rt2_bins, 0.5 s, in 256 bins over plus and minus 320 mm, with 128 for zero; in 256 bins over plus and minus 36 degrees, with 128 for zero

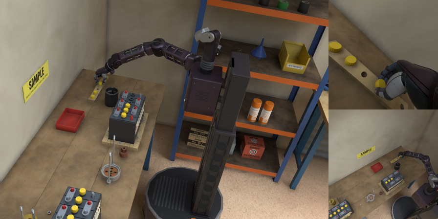R 664 -260 819, 0 0 -100, 100 1 0, 17, tips 13 24 104, 20 54 105, 5 54 106, -8 34 51, -17 33 46. Base. Camera 133 1497 2011, 5 -80 -59, -98 -15 13

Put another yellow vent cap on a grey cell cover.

0 126 136 155 128 128 128 248 128 128 128 128 128 128 128 128 128 128 128 127 128 128 127 128 128 128
